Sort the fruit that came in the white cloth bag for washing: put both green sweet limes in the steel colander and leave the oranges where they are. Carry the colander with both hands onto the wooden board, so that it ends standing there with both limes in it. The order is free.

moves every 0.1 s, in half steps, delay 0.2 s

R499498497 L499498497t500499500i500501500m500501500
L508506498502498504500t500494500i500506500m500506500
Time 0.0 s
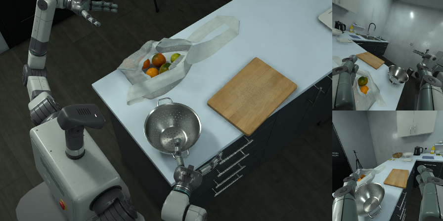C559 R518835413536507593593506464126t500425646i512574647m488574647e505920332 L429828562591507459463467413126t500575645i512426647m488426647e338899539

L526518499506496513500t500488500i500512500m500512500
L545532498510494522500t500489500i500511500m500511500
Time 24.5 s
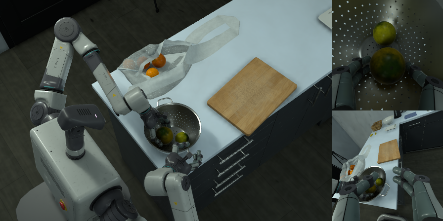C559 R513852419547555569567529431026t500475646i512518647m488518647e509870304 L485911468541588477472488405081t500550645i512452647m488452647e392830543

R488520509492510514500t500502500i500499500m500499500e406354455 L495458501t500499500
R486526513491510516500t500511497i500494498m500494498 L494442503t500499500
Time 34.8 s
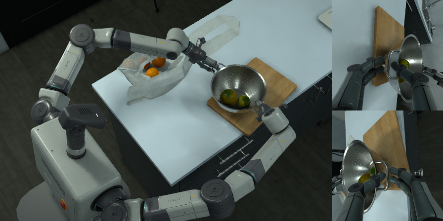C559 R588895486497577564548557433007t500487645i512512646m488512647e531848372 L543894541574565481549430448015t500516645i512484647m488484646e403843544

R500492496t500497501 L492492507t500511500
R499494497t500497501 L493494505t500508501
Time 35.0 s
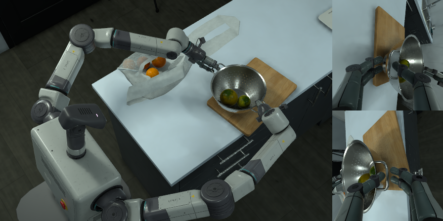C559 R588894485497577564548557433013t500485645i512515646m488515647e531848372 L542894542574565481549430448026t500522645i512479647m488479646e403843544

Rt500498500 Lt500501501
R497488494t500499500 L493488500t500496500
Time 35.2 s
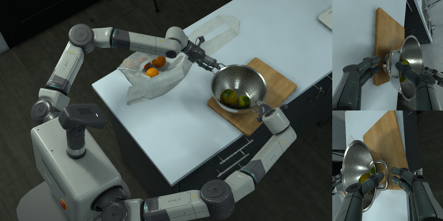C559 R589894485497577564548557433015t500483645i512515646m488516647e531848372 L542894543574565481549430448035t500529645i512477647m488477646e402843544

R496474484 L487472499t500495500
R493460475 L479458500t500501500i500496500m500496500e488500505
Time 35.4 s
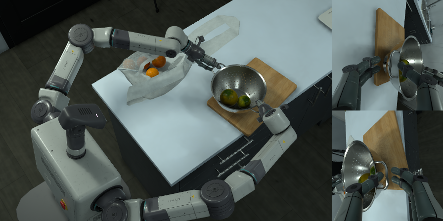C559 R589894485497577564548557433016t500482645i512516646m488516647e531848372 L542894543573565481549430448036t500530646i512476647m488476646e402843545

R490456473t500501500 L476454498t500502500e485500505
R490458469t500495500i500506500m500506500 L469458498e481494505
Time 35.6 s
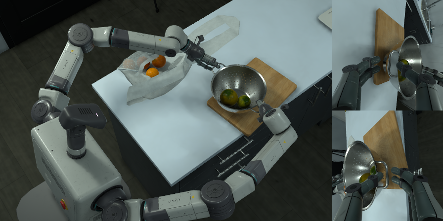C559 R589891483497577564548557433016t500482645i512516646m488516647e531846369 L540890543574565481549430448034t500527645i512476647m488476646e400842545

R487454462t500489500i500512500m500512500 L461452500e472482505
R484452452 L449452500e462484506
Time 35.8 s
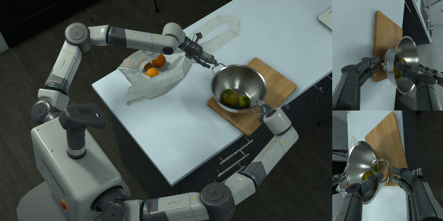C559 R588887480498577564548557433016t500482645i512516646m488516647e530843366 L538886543574565481549430448039t500529645i512473647m488473647e397841546

R481450445 L443448499
R482450448 L444450500
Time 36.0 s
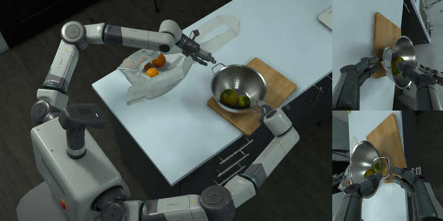C559 R587882476498577564548557433030t500475646i512523646m488523647e530841361 L534881543574565481549430448039t500529645i512472647m488473647e392839546

R482462459 L456464500
R489476475 L472478500
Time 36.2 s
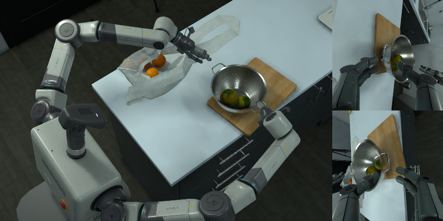C559 R585877470498577564548557433038t500472645i512527646m488527647e529839355 L528876543574565481549430448040t500529645i512472647m488473647e386837547

R495488488 L488488500
hold
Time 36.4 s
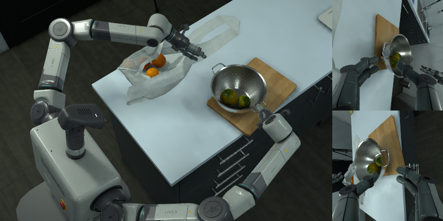C559 R583874466498577564548557433039t500471645i512527646m488527647e528838352 L524873543574565481549430448040t500529645i512472647m488473647e383837547

hold
hold
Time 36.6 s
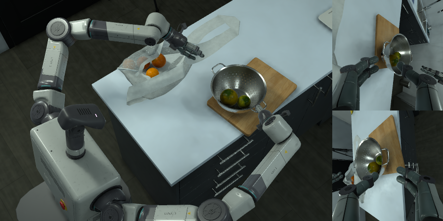C559 R583873465498577564548557433039t500471645i512527646m488528647e528838352 L523872543574565481549430448040t500529645i512472647m488473647e383836547

hold
hold
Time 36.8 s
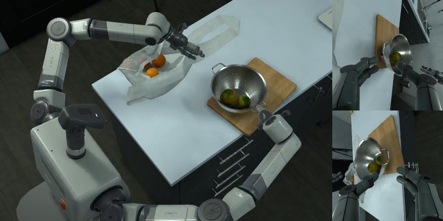C559 R584873466497577564548557433039t500471645i512527646m488528647e528838352 L523872543573565481549430448040t500529645i512472647m488473647e383836547

R496496500 L494496499
R496496500
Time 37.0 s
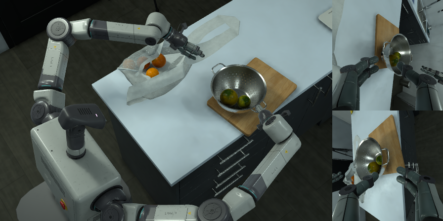C559 R583873466497577564548557433039t500471645i512527646m488528647e528838352 L523872543574565481549430448040t500529645i512472647m488473647e383836547

hold
hold
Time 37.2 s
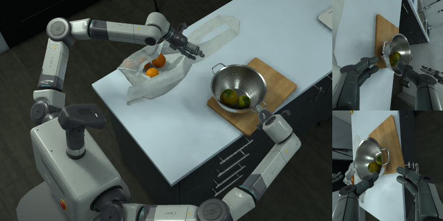C559 R583873466497577564548557433039t500471645i512527646m488528647e528837352 L523872543574565481549430448040t500529645i512472647m488473647e382836547

hold
hold
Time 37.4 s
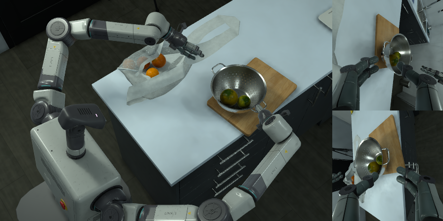C559 R583873466497577564548557433039t500471645i512527646m488528647e528837352 L523872543574565481549430448040t500529645i512472647m488473647e382836547

hold
hold
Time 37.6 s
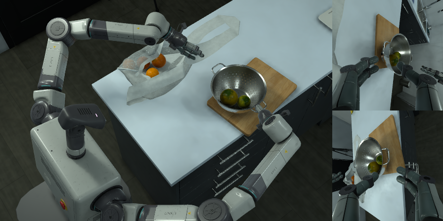C559 R583873466497577564548557433039t500471645i512527646m488528647e528837352 L523872543574565481549430448040t500529645i512472647m488473647e382836547

hold
hold
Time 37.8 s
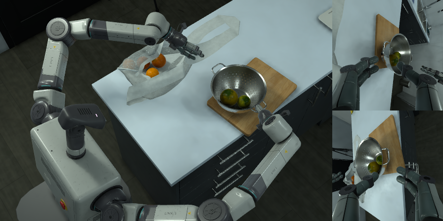C559 R583873466497577564548557433039t500471645i512527646m488528647e528837352 L523872543574565481549430448040t500529645i512472647m488473647e382836547

hold
hold
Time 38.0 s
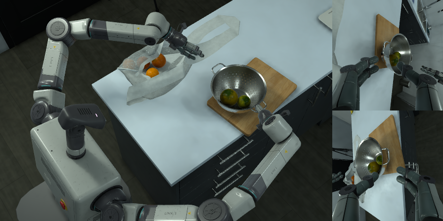C559 R583873466497577564548557433039t500471645i512527646m488528647e528837352 L523872543574565481549430448040t500529645i512472647m488473647e382836547

done
